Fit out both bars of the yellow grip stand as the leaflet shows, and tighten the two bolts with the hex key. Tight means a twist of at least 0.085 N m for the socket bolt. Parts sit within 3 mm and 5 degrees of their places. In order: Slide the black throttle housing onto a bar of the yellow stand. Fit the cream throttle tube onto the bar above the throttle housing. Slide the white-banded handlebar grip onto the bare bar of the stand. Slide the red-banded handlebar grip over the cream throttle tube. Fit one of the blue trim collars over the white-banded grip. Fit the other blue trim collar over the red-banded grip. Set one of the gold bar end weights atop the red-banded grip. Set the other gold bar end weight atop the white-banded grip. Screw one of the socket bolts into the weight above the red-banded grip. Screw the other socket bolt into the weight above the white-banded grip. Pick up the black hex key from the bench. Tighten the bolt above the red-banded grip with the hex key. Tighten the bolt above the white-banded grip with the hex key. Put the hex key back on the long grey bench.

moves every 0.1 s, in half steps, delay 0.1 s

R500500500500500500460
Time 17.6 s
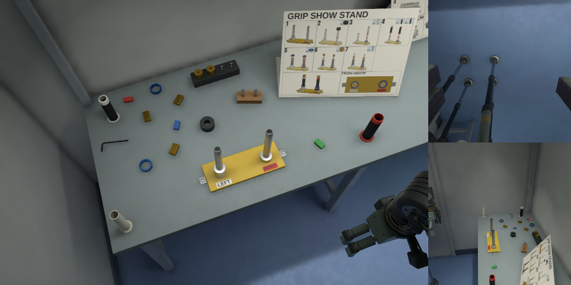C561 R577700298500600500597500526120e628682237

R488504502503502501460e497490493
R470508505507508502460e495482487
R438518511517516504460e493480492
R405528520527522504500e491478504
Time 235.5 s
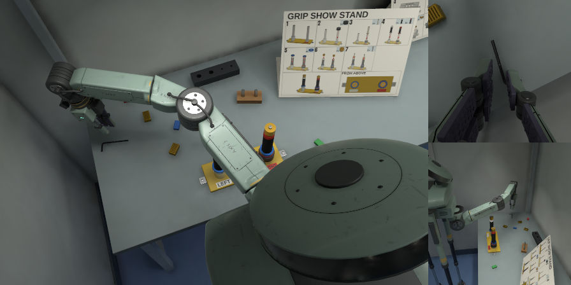C561 R400746403512599500484502401016e478695382

R493538503497468520500
R496518501497484510500
R498506501
hold
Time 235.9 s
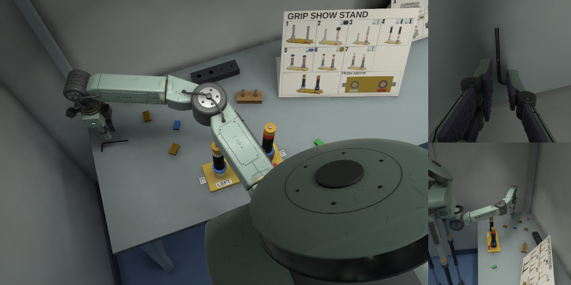C561 R398754403500600500504500400016e487700389

hold
hold
Re502472495
Re500450489
R500498500e498440484
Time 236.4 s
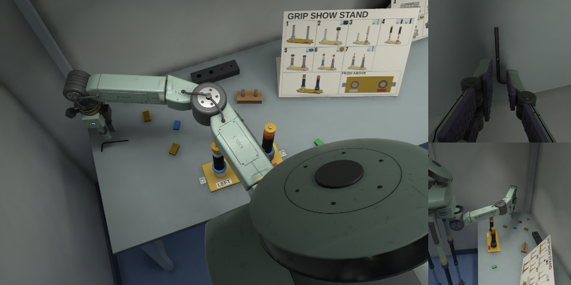C561 R398754403500600500504500400016e487699388

Re499444481
Re496444478
Re492448475
R500500500e491450471
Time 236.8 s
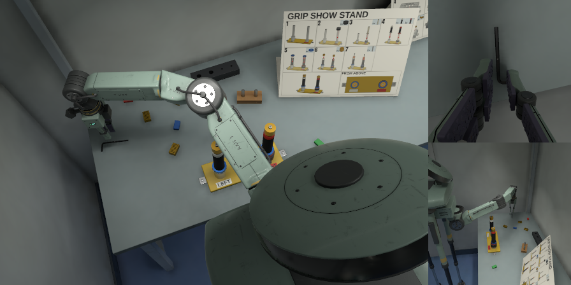C561 R398754403500600500504500400016e486687385

Re488452468
Re485456467
Re484460465
Re482464464
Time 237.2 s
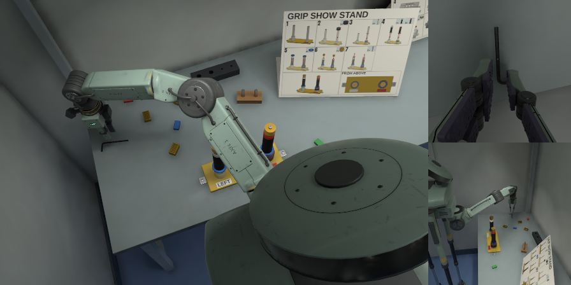C561 R398754403500600500504500400016e483677379

Re482468466
hold
hold
hold
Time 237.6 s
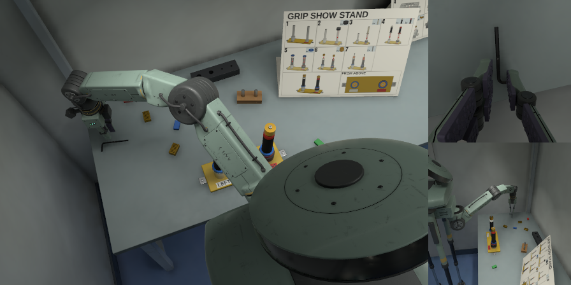C561 R398753403500600500504500400016e480671372

R498506501500498500500
R496514500500496500500
R492532501500494500500e495530515
R490546502500494500500e496542523
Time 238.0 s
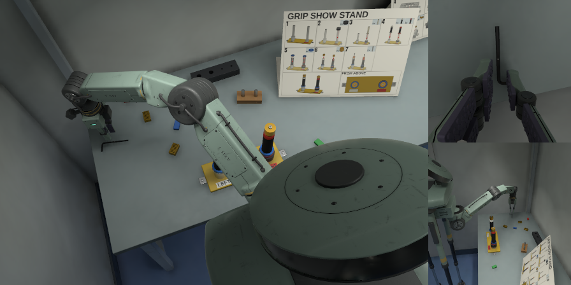C561 R397755403500600500506500400016e480672373

R493556503500496500500e497546525
R496554501e500540522
R500542500e503530518
R500524500e502518512
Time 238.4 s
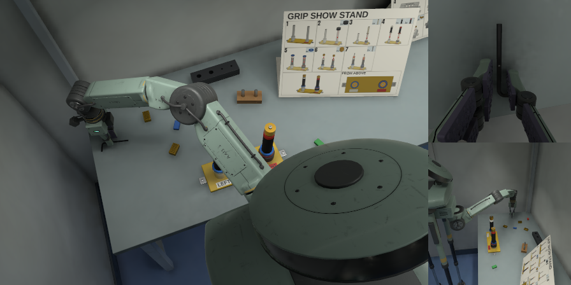C561 R396766404500600500509500400016e479681377

R500510500e502508506
hold
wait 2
R501502502
R499508503
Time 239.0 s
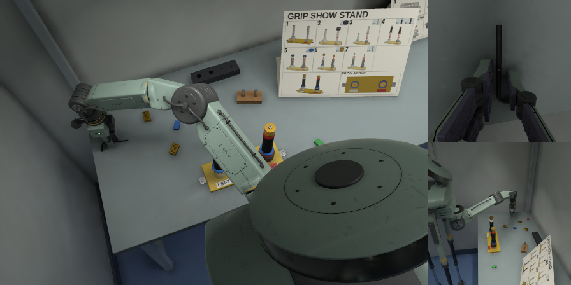C561 R396768403500600500509500400016e480683379

R499510503
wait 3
R501508502500500500492
R501508502500500500492
R501508502500500500492
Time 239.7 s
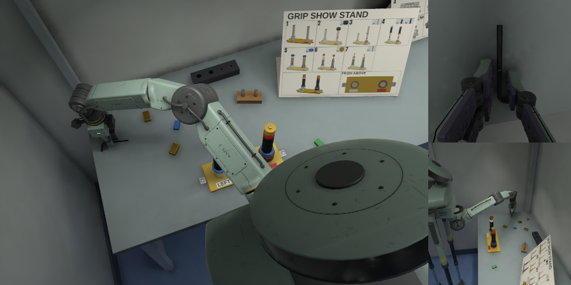C561 R396768404500600500509500400015e480683379

R500508500499500498488
hold
hold
hold
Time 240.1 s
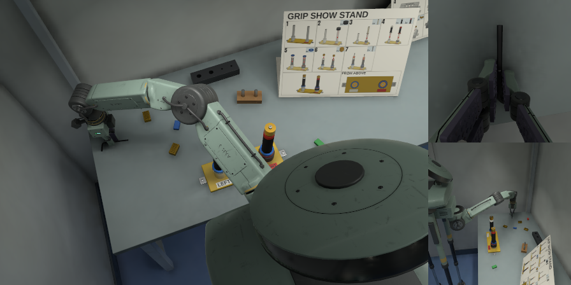C561 R396769404500600500509500400006e479684379

hold
hold
R500508500
hold
